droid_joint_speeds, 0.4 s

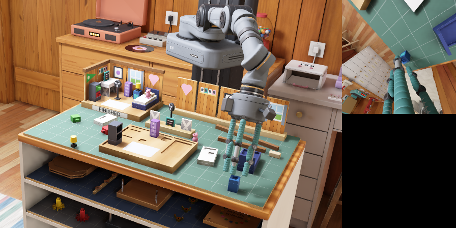R joints -68 9 72 42 -31 52 116, 496 643 78, 37 21 -90, -79 -44 -43, 45. Torso joints 836. Base. Camera 1374 1336 681, -62 -68 -38, -76 65 7

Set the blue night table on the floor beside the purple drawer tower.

[0.01, -0.02, 0.08, -0.07, 0.00, -0.01, 0.02, 0.65, 0.000, 0.000, 0.000, 0.000]
